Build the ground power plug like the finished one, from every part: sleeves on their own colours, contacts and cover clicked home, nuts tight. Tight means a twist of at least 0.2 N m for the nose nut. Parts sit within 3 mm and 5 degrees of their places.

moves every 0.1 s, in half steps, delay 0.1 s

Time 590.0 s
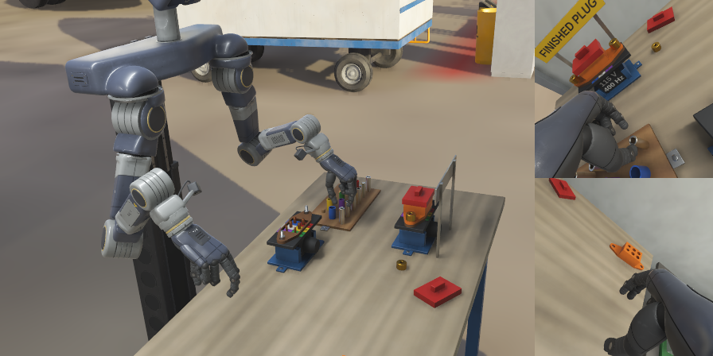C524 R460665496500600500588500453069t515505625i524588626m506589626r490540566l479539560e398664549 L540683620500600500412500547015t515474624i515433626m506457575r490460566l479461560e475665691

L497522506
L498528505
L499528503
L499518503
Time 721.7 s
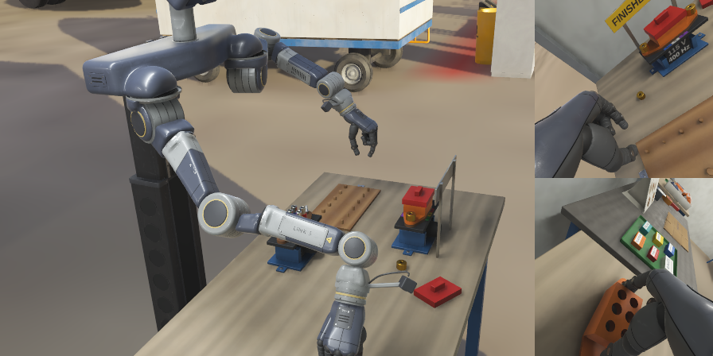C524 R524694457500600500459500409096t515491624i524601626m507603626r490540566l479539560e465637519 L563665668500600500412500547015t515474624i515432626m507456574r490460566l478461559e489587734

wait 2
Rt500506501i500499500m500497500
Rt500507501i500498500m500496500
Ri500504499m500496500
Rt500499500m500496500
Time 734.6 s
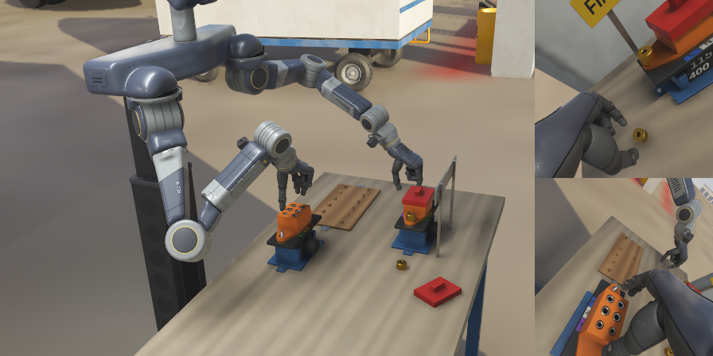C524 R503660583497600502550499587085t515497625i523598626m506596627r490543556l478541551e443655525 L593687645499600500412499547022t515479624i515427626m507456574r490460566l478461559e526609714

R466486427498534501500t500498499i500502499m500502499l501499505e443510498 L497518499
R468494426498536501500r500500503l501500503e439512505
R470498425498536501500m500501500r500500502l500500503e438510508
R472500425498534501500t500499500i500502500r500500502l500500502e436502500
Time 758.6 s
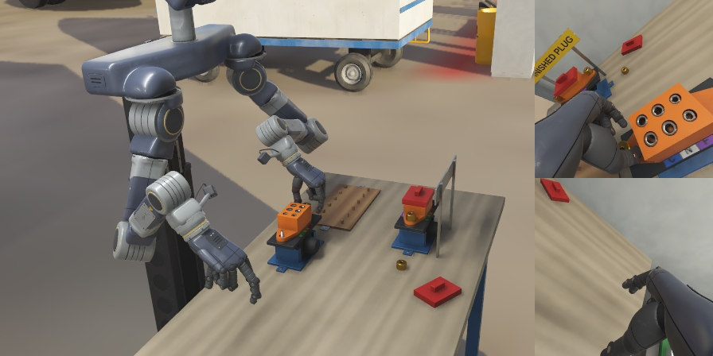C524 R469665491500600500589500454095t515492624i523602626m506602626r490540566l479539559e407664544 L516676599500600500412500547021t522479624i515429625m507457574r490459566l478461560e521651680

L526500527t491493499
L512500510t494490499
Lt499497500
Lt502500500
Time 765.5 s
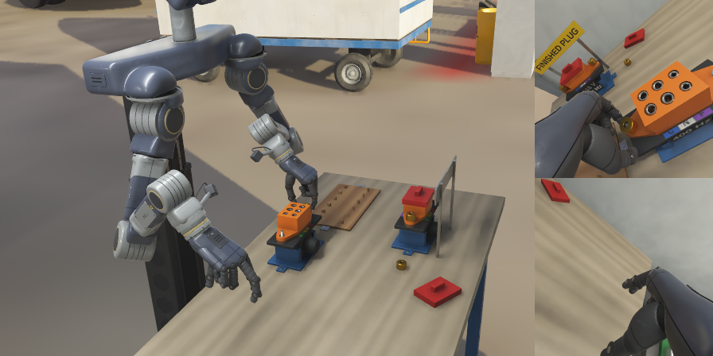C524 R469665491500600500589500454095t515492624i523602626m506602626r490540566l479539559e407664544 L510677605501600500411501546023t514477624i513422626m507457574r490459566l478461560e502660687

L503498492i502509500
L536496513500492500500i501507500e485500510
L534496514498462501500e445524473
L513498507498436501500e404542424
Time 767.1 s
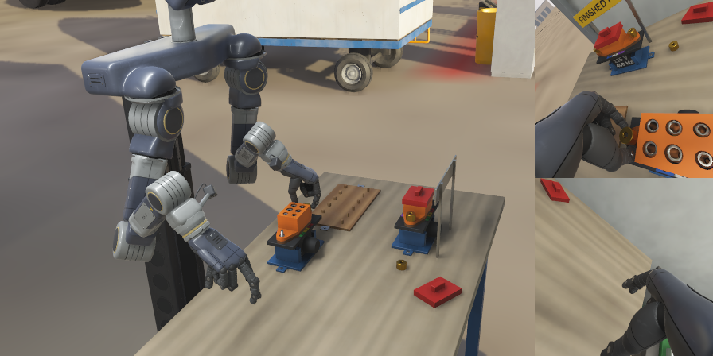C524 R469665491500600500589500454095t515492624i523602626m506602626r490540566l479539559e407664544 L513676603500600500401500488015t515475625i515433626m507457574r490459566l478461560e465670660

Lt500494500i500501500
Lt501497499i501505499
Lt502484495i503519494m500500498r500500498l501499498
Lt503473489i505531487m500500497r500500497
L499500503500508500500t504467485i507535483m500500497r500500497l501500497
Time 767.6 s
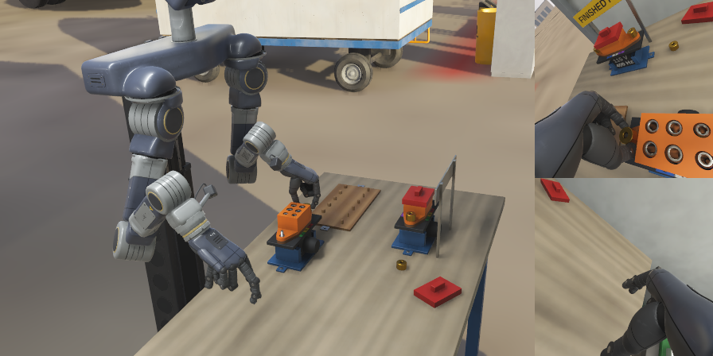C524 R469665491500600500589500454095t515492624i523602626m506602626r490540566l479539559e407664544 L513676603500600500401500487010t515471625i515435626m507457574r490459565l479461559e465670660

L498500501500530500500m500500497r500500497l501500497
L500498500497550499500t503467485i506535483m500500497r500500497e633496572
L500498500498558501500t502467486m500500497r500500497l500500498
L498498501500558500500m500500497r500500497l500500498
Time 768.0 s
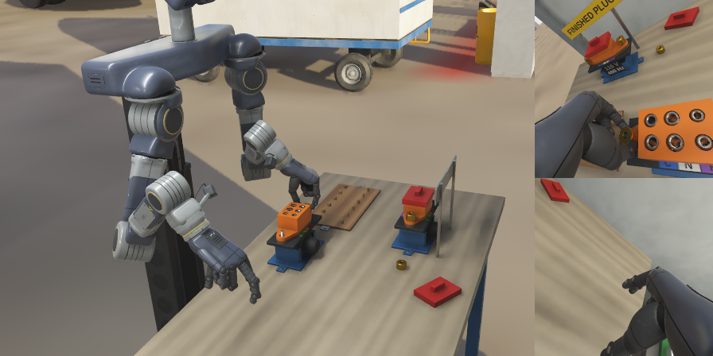C524 R469665491500600500589500454095t515492624i523602626m506602626r490540566l479539559e407664544 L513676603501600500400501508008t516470624i515436625m507456570r490459561l479460556e481670669

L498498501500558500500
L496498502501552502500t500466485m500500497r500499497l500499498
L496498500498530501500
L496500500498510501500m500500497l500499498
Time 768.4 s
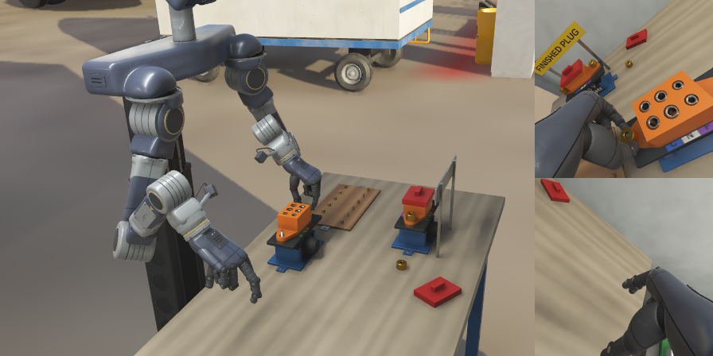C524 R469665491500600500589500454095t515492624i523602626m506602626r490540566l479539559e407664544 L513676603500600500410500544009t519470624i515437625m507456567r490460559l479460554e501662684

hold
L495498498t497467485m500499498r499499499l500499499
hold
hold
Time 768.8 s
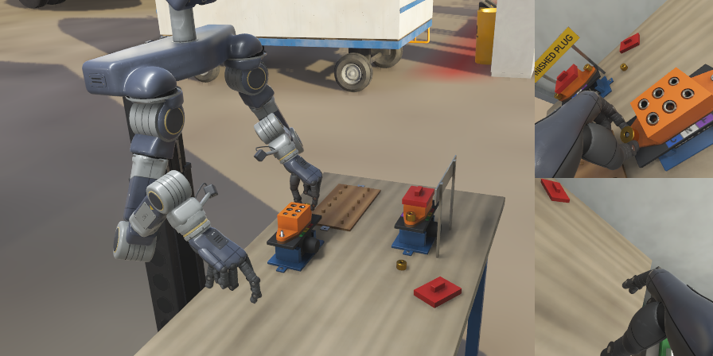C524 R469665491500600500589500454095t515492624i523602626m506602626r490540566l479539559e407664544 L513676603500600500414500551009t520470624i515436626m507456563r490458557l478459551e502661685

L495500498500522500500
L495498498500538500500t496467485r500499499
L496498500498526501500
hold
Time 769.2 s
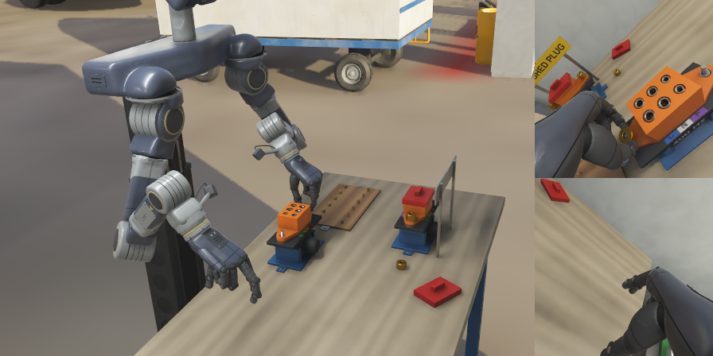C524 R469665491500600500589500454095t515492624i523602626m506602626r490540566l479539559e407664544 L513676602500600500422500563008t518469624i515436626m507455563r490458556l478458551e506658689

hold
L503498505500520500500
L503498505502536499500
L503498505499526498500t498468486i507536482
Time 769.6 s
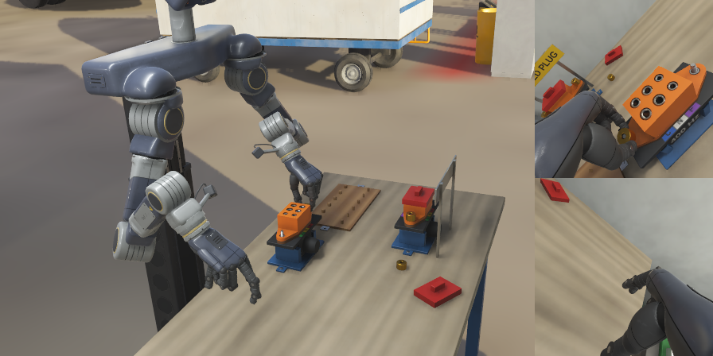C524 R469665491500600500589500454095t515492624i523602626m506602626r490540566l479539559e407664544 L512676602499600500428500570008t517469624i515436626m507455563r490457556l478458551e508655693

hold
hold
hold
L500498504502518499500
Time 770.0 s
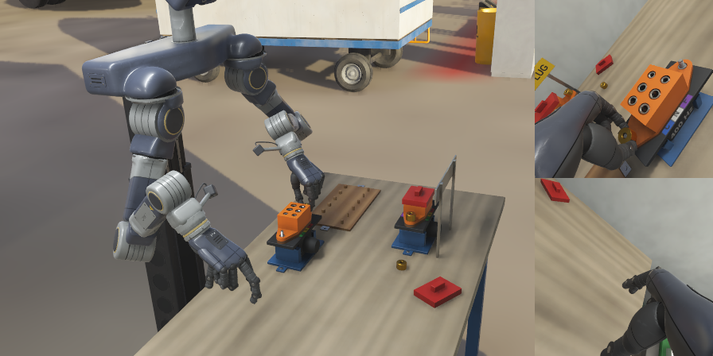C524 R469665491500600500589500454095t515492624i523602626m506602626r490540566l479539559e407664544 L513676602500600499437500578008t517469624i515436626m507455563r490457556l478458551e510652697

L500498504500536500500
L500498504500526500500t497469486
L499498503500510500500
hold
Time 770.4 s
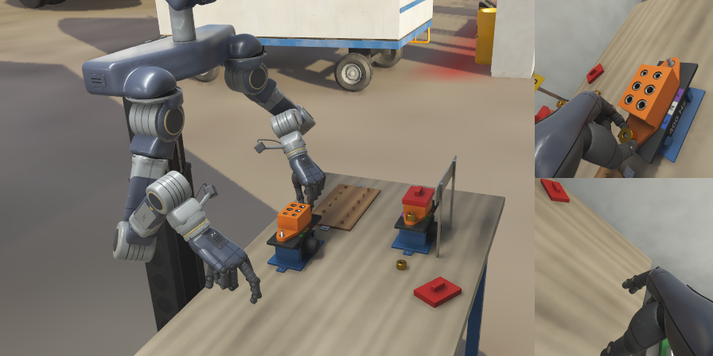C524 R469665491500600500589500454095t515492624i523602626m506602626r490540566l479539559e407664544 L513676603500600500450500587007t518468624i515436626m507455563r490457556l478458551e513647700

hold
L499500503500512500500
L499500503500522500500t495469486
L499498503500516500500
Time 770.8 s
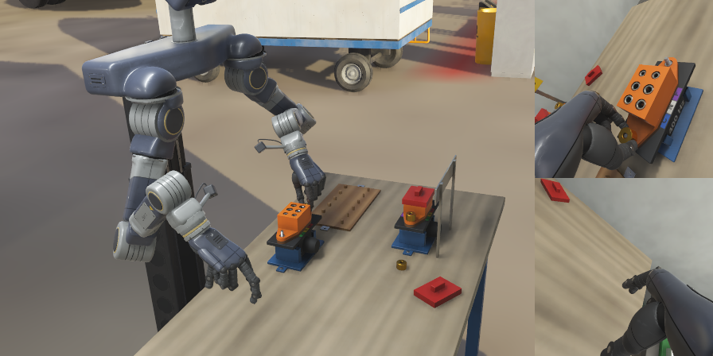C524 R469665491500600500589500454095t515492624i523602626m506602626r490540566l479539559e407664544 L513676603500600500454500589008t518469624i515436626m507455563r490457556l478458551e514645701

hold
hold
L499498503500514500500t494469486
L499500503500524500500
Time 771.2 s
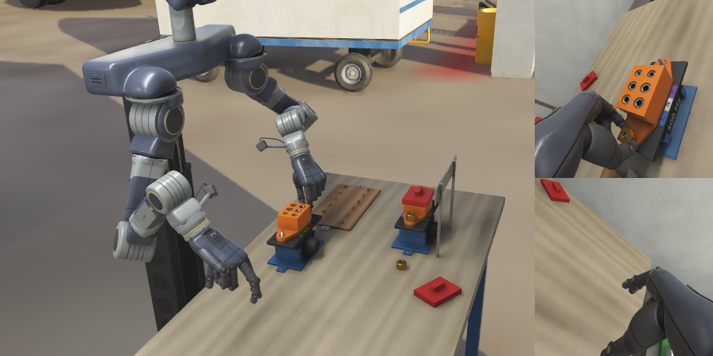C524 R469665491500600500589500454095t515492624i523602626m506602626r490540566l479539559e407664544 L513676603500600500460500591008t518469624i515436626m507455563r490457556l478458551e515643702

L499498503500518500500
hold
Lt493469486i507537481
hold
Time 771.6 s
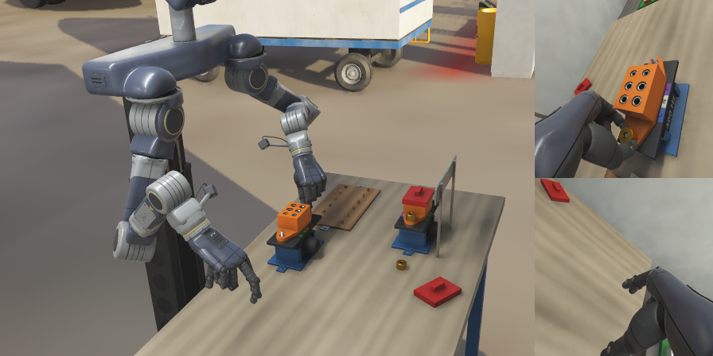C524 R469665491500600500589500454095t515492624i523602626m506602626r490540566l479539559e407664544 L513676603500600500470500595008t518469624i515436626m507455563r490457556l478458551e517640704

L496500502t495476491i505529488
Lt498492497i502510497
Lt500501500i500499500
L496502502t500502500i499498500
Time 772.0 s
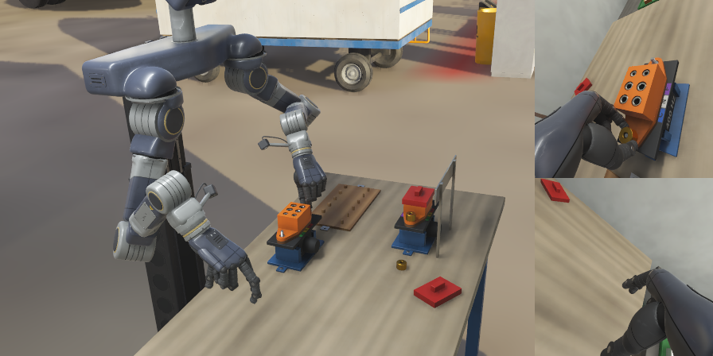C524 R469665491500600500589500454095t515492624i523602626m506602626r490540566l479539559e407664544 L513676603500600500470500595008t518469624i516436626m507455563r490457556l478458551e517640704

Lt500503500i500498500
Lt500504500i500497500
L499494503t498508500i500493499m500501505r500502504l500502504
L499474503m500502507r500501503l500501503
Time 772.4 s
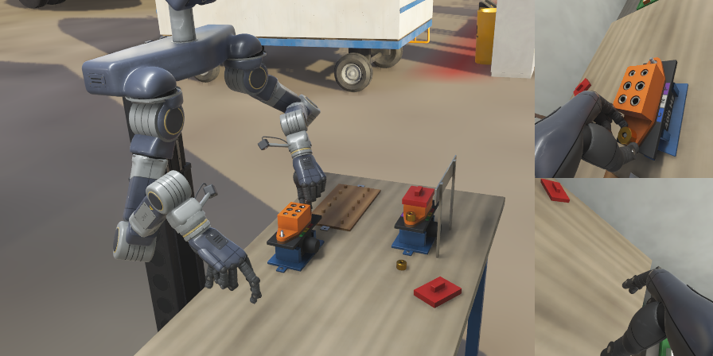C524 R469665491500600500589500454095t515492624i523602626m506602626r490540566l479539559e407664544 L513676603500600500470500596015t518473624i515431626m507455563r490457556l478458551e517640704

L500450500t498504501i500497500m500502507r500502506l501502506
L508434494500498500500t498502500m499500506r500501504l501501504
L518434486500492500500l501501504
L541464470500482500500t499500500m500499503r500500502
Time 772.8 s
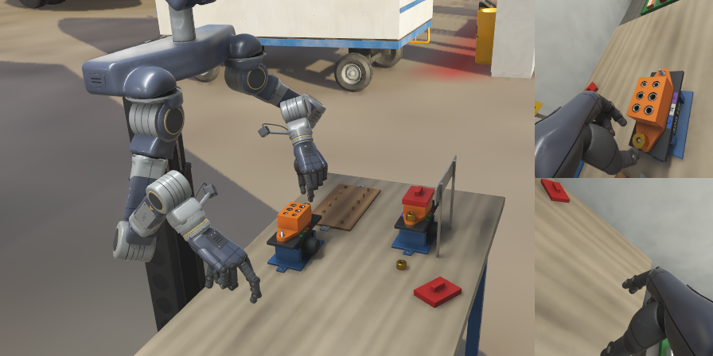C524 R469665491500600500589500454095t515492624i523602626m506602626r490540566l479539559e407664544 L514665602500600500469500595022t516479624i515427626m506457572r490460562l478461557e522638701

L563502453500474500500r500500502l500500502e533504447
L576524447500470500500r500500502e525506448
L578530446499470498500r500500502e518510448
L575534445499470498500e514512445
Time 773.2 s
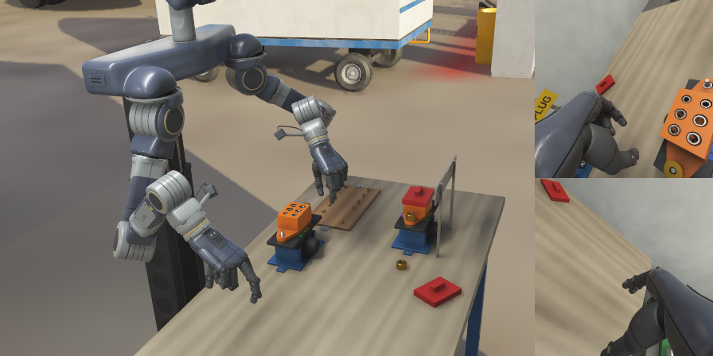C524 R469665491500600500589500454095t515492624i523602626m506602626r490540566l479539559e407664544 L529666592499600500451499587022t515479624i515427626m507457574r490460565l478461560e529639689

L576534447499470498500e516510444
L576534447499470498500e515506442
L576534447499468498500e514502441
L578534446499468498500e512500437
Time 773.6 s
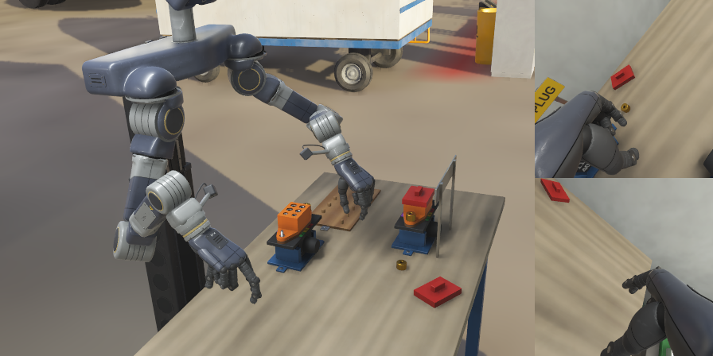C524 R469665491500600500589500454095t515492624i523602626m506602626r490540566l479539559e407664544 L546673579499600501432499574022t515479624i515427626m507457574r490460566l478461560e533641677

L578534446499470498500e513496434
L576534447499470498500e512492433
L573536450498470496500e508492433
L558548460498476496500e502496443
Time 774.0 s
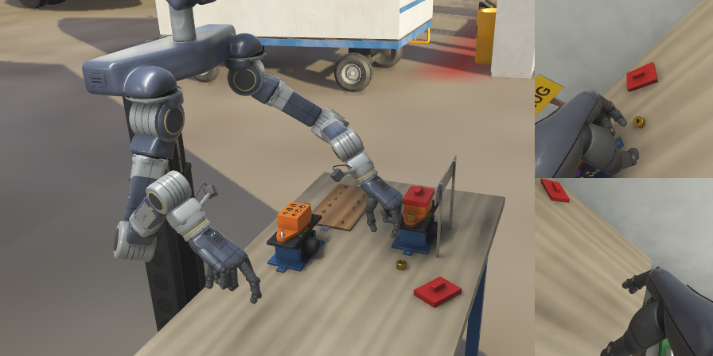C524 R469665491500600500589500454095t515492624i523602626m506602626r490540566l479539559e407664544 L562681567499600500417499556022t515479624i515427626m507457574r490460566l478461560e536639662

L542558473499484498500
L525554487499492498500
L508542498
L502522504
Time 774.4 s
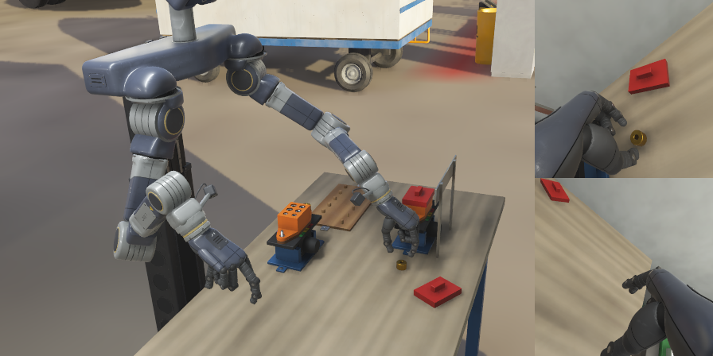C524 R469665491500600500589500454095t515492624i523602626m506602626r490540566l479539559e407664544 L570692561499600500412499547022t515479624i515427626m507457574r490460566l478461560e535640652

hold
hold
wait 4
L501498502
hold
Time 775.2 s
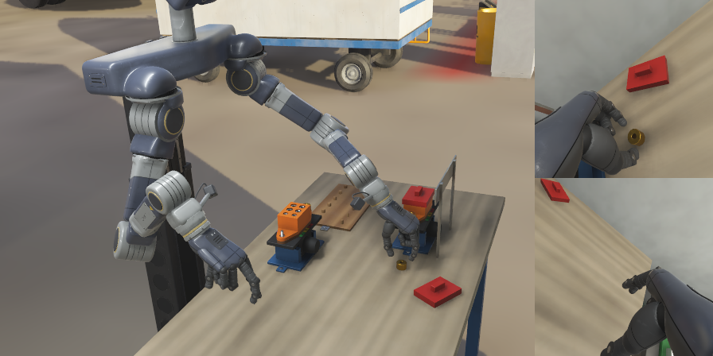C524 R469665491500600500589500454095t515492624i523602626m506602626r490540566l479539559e407664544 L571694561500600500412500547022t515479624i515427626m507457574r490460566l478461560e534641652

hold
hold
L499508498500498500500
L498518496
L496524497
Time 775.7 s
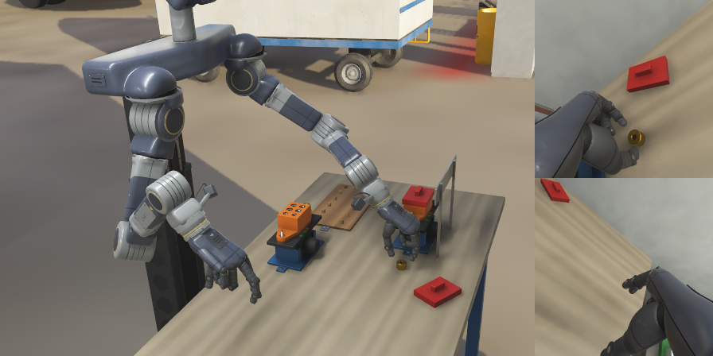C524 R469665491500600500589500454095t515492624i523602626m506602626r490540566l479539559e407664544 L571695561500600500412500547022t515479624i515427626m507457574r490460566l478461560e534641652

L498524501
L499514503
L499504503
hold
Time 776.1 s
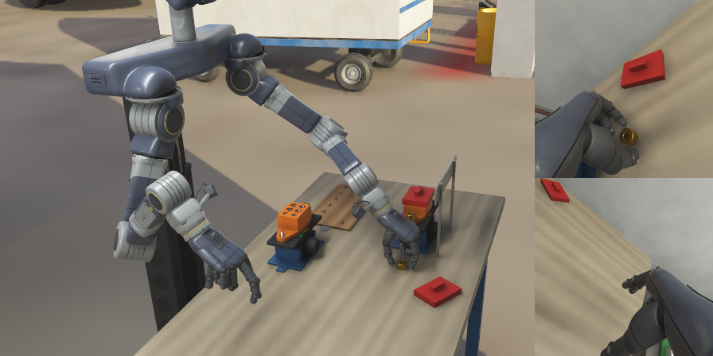C524 R469665491500600500589500454095t515492624i523602626m506602626r490540566l479539559e407664544 L571700560500600500411500546022t515479624i515427626m507457574r490460566l478461560e533642651

hold
Lt500496500i500506500
Lt500495500
Lt500495500i500507500
Lt500496500i500507500
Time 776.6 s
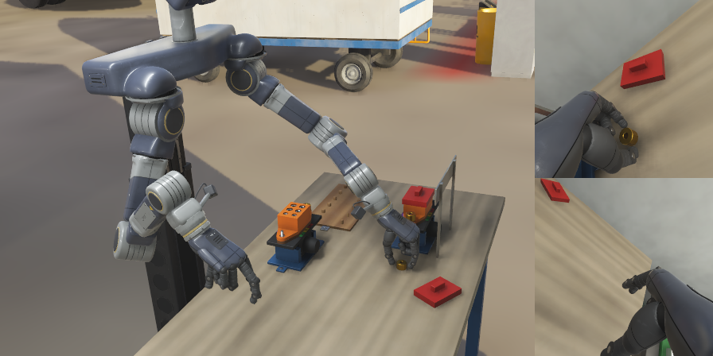C524 R469665491500600500589500454095t515492624i523602626m506602626r490540566l479539559e407664544 L571700560500600500411500546017t515476624i515431626m507457574r490460566l478461560e533642651

Lt500496500i500507500
Lt500496500i501507500
Lt500497499i501505498
Lt500492498i501509497m500500498r500500498l501500498
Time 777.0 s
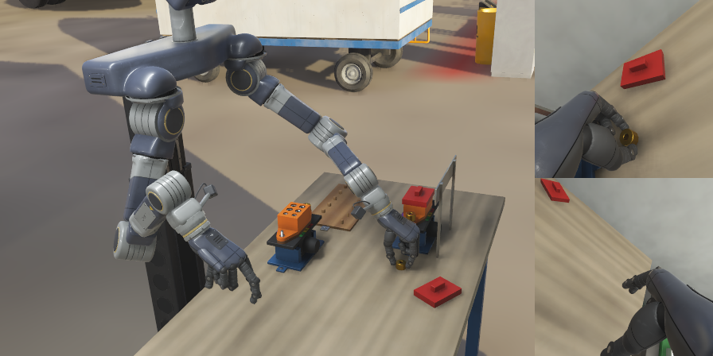C524 R469665491500600500589500454095t515492624i523602626m506602626r490540566l479539559e407664544 L571700560500600500411500546012t515473625i515436626m507457574r490460566l478461560e533642651

Lt501486496i502513495m500500497r500500497
Lm500500497r500500497l501499497
L497494504t501485496i502513496m500500497r500500497
L495472503m500500497r500500497l501500497
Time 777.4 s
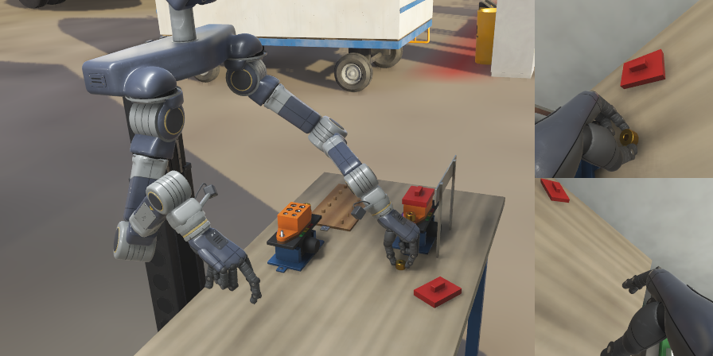C524 R469665491500600500589500454095t515492624i523602626m506602626r490540566l479539559e407664544 L571700560500600500411500546010t515472624i515438625m507456571r490460563l479461557e533642651

L488448504t501486496m500500497r500500497l500500498e514484504
L465436507m500500497r500500497l500500498e512486510
L438436510m500500497r500499497l500500498e506496511
L418446512e499504507
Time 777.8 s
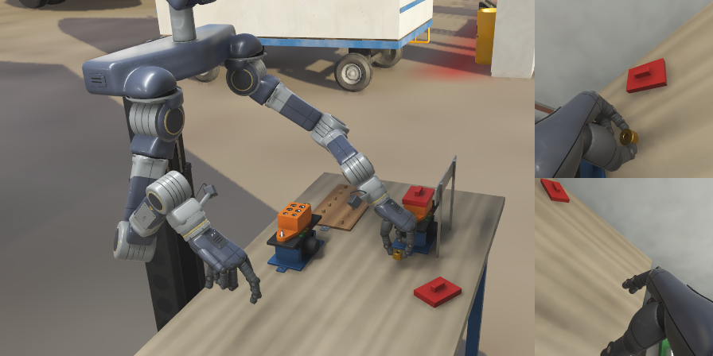C524 R469665491500600500589500454095t515492624i523602626m506602626r490540566l479539559e407664544 L567690561500600500411500546010t515472624i515438626m507456568r490460559l479460554e535641652

L407456513t501487497i502514496m500500497r500499498l500499498e495508503
L401460514e491508496
L401462514e492506489
L401462514m500499498r500499499l500499499e492506481
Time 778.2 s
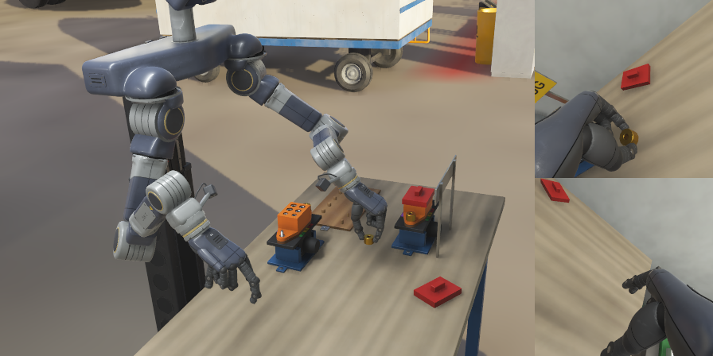C524 R469665491500600500589500454095t515492624i523602626m506602626r490540566l479539559e407664544 L548680563500600500411500546010t515472624i515438626m507456564r490459557l478459552e534642653

L401462514e492506472
L401462514e492504463
L401462514e490500455
L401460514e486498448
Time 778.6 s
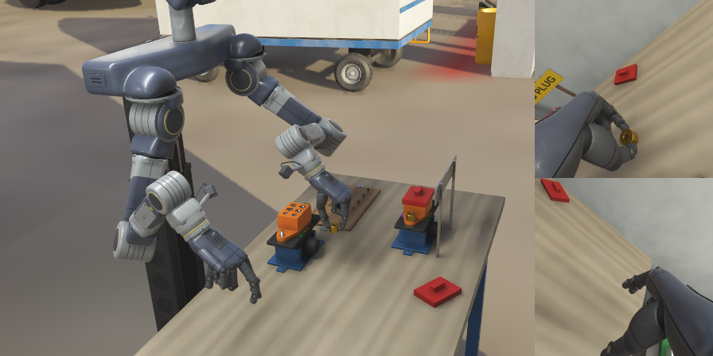C524 R469665491500600500589500454095t515492624i523602626m506602626r490540566l479539559e407664544 L526671566500600500411500546010t515472624i515438626m507455562r490458556l478459551e532643648

L403462513e481498442
L412472513e482496444
L423480509e514452441
L435492509e536414440
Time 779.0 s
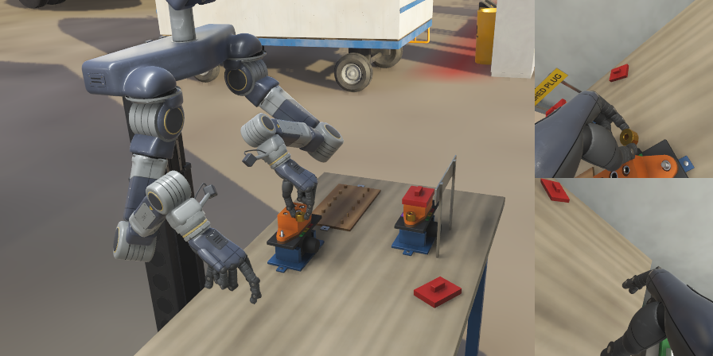C524 R469665491500600500589500454095t515492624i523602626m506602626r490540566l479539559e407664544 L506664568500600500411500546010t515472624i515438626m507455562r490458556l478459551e528643636

L457520509e524440465
L474542507e503490492
L489538506e497510506
L496524505
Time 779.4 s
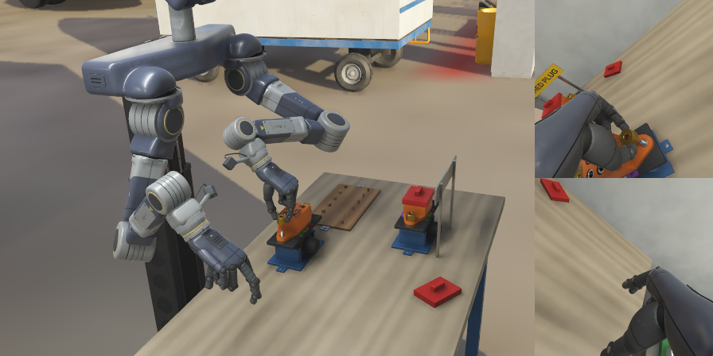C524 R469665491500600500589500454095t515492624i523602626m506602626r490540566l479539559e407664544 L496668569500600500411500546010t515472624i515438626m507455562r490458556l478459551e532632628

L499510503
hold
hold
L500500500
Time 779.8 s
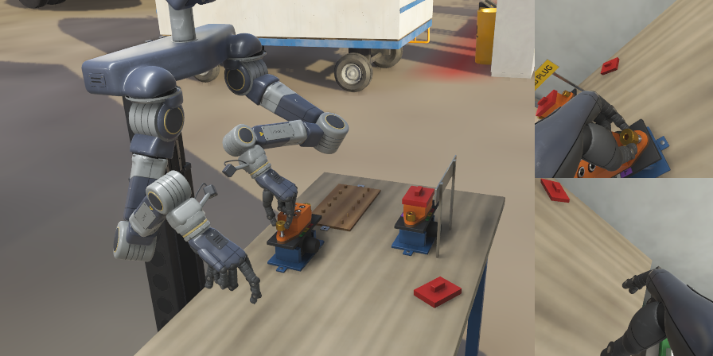C524 R469665491500600500589500454095t515492624i523602626m506602626r490540566l479539559e407664544 L495671570500600500411500546010t515472624i515438626m507455562r490458556l478459551e532633629

L501502497
L502502499
L501502502
hold
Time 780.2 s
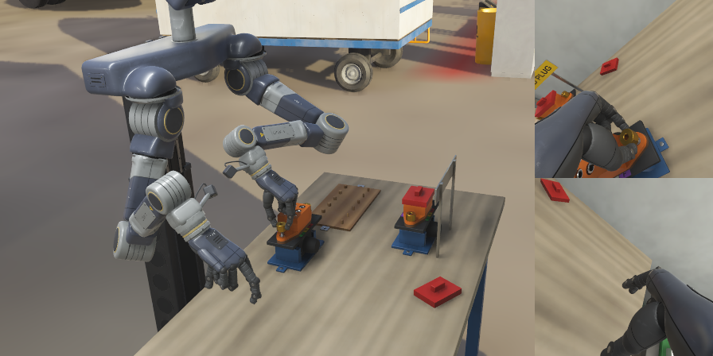C524 R469665491500600500589500454095t515492624i523602626m506602626r490540566l479539559e407664544 L496671569500600500411500546010t515472624i515438626m507455562r490458556l478459551e532633629

L499502503
L499504503
L499506503
L499504503
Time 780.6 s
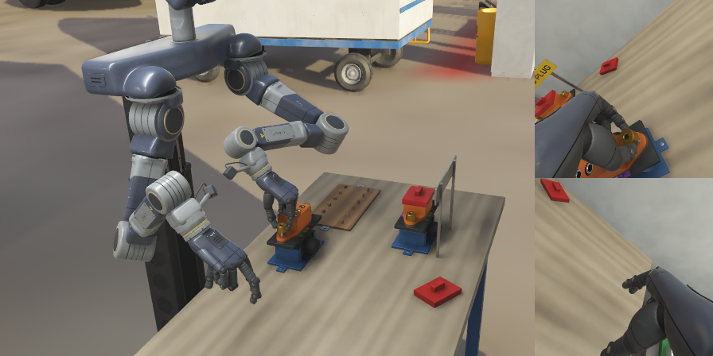C524 R469665491500600500589500454095t515492624i523602626m506602626r490540566l479539559e407664544 L496672569500600500411500546010t515472624i515438626m507455562r490458556l478459551e532634629

hold
hold
L499502503
L499506503
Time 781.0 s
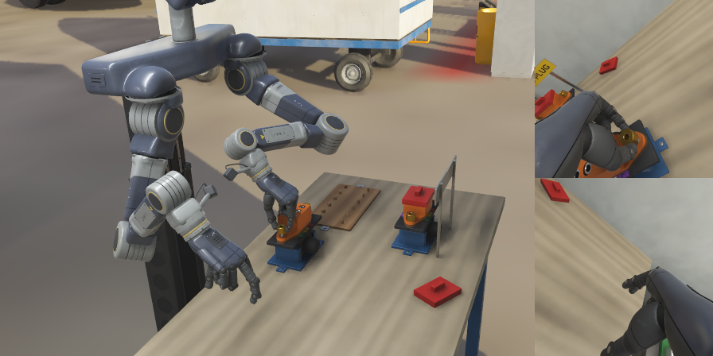C524 R469665491500600500589500454095t515492624i523602626m506602626r490540566l479539559e407664544 L496673569500600500411500546010t515472624i515438626m507455562r490458556l478459551e532634630

L499508503
L499508503
hold
hold
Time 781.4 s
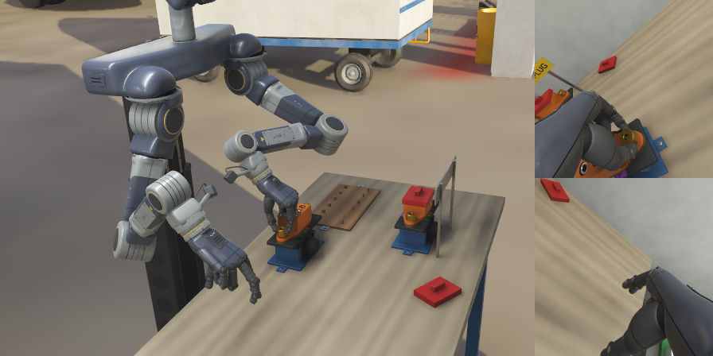C524 R469665491500600500589500454095t515492624i523602626m506602626r490540566l479539559e407664544 L496675569500600500411500546011t515472624i515438626m507455562r490458556l478459551e532635630

L499502503t501490497i502510497r500499500
Lt500497499i500503499
L499502503t500501500i500499500r500501500
L499504503t500502500i500498500r500501500
L497504504t500503500i500497500
L497500499t500504500i499496500
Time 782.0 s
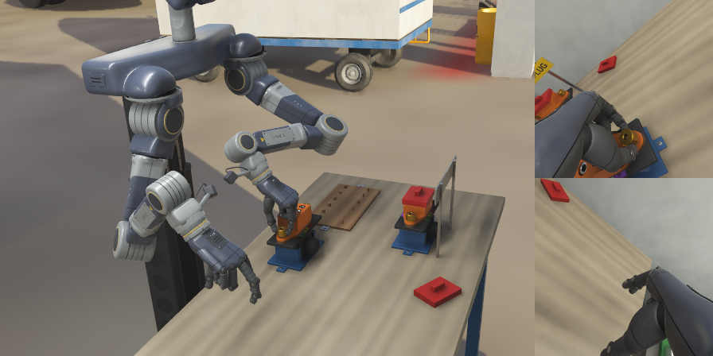C524 R469665491500600500589500454095t515492624i523602626m506602626r490540566l479539559e407664544 L496675569500600500411500546013t515474624i515436626m507455562r490458556l478459551e531635630

L506498477t500505500i500492500m500501505r500500503l500500503
L513498459t500502500i500494500m500501506r500501503l500501503
L514498488m499500507r500501507l501502506e508490498
L514498527t500498500m499500506l501501503
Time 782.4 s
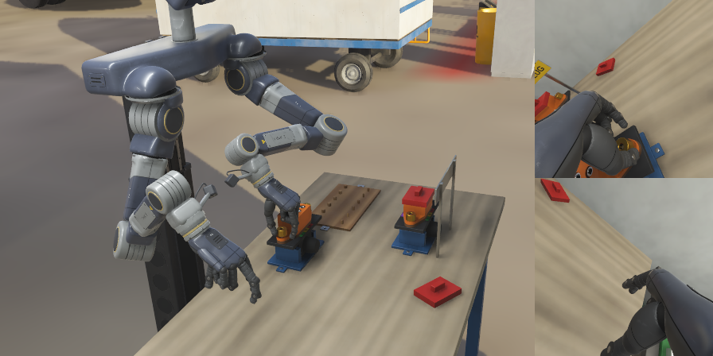C524 R469665491500600500589500454095t515492624i523602626m506602626r490540566l479539559e407664544 L497676565500600500411500546021t515479624i515430626m507456565r491459558l478459553e531634628

L521498543t498497500m500500502l500500503
L524498546t495495499m500500502r499500502l500500502
L492498545t492491499m500500502r499500502
L452500537t496490499r500500502e484512486
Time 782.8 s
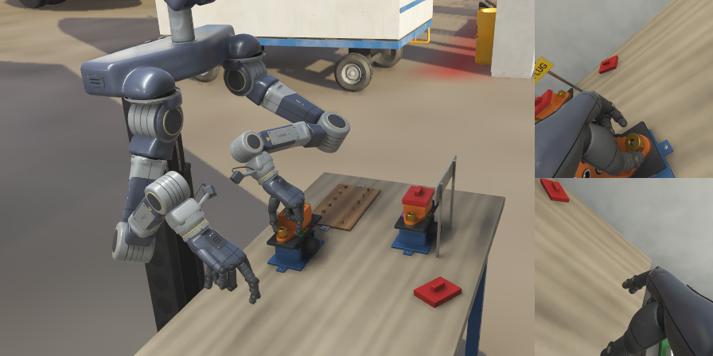C524 R468665490500600500589500454095t515492624i523602626m506602626r490540566l479539559e407664544 L499675569499600500412499547028t519485625i515428626m506456571r490459564l478460557e534634635

L451500505t500498500m500500502l500500501
L472498472t502502500
L476500463i500502499l501501501
L474500464i501506499
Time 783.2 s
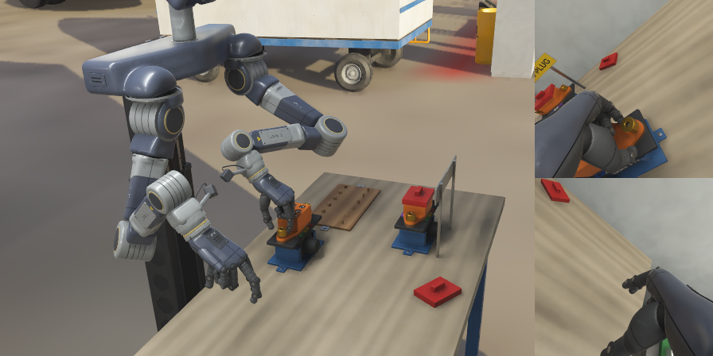C524 R469665491500600500589500454095t515492624i523602626m506602626r490540566l479539559e407664544 L493675573500600500411500546020t514475624i514425626m506456574r490460566l478460559e530636630

L511500465i501508499
L551498469e523480513
L547498500i500501500e528486528
L527500533i500499500e521500536
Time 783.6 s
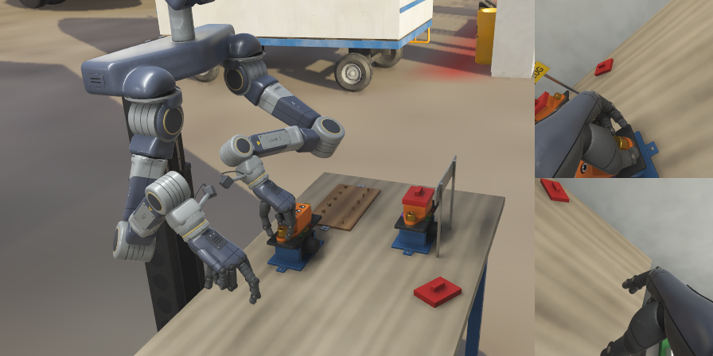C524 R468665491500600500589500454095t515492624i523602626m506602626r490540566l479539559e407664544 L495676563500600500411500546020t515478624i515430625m506456574r490460566l479461560e530634627

L521500543
L523500544t492498500
L492500545t490492499
L452500539t494491499e484514486
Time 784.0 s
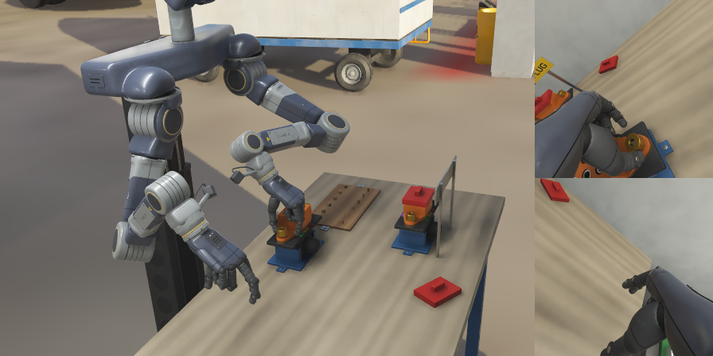C524 R468665491500600500589500454095t515492624i523602626m506602626r490540566l479539559e407664544 L500676570500600500411500546027t518484625i515429625m506456574r490460566l479461560e534635635

L451500505t500498500
L470498473
L473500462t502501500
L473500462i501505500
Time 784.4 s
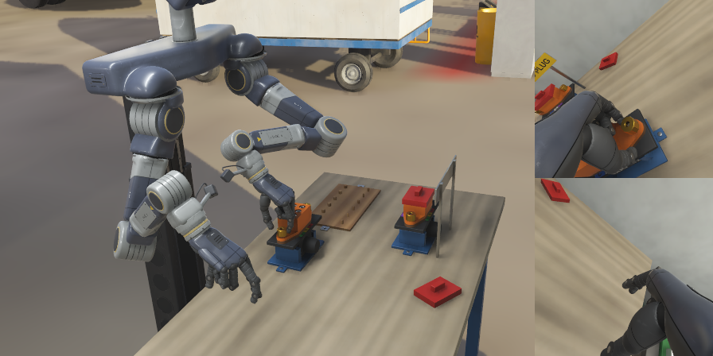C524 R469665491500600500589500454095t515492624i523602626m506602626r490540566l479539559e407664544 L493676572500600500411500546022t513477624i514424626m506456574r490460566l479461560e530637630

L510500463t501501500i501508500e502486486
L551498469
L549498499i500501500
L527498533
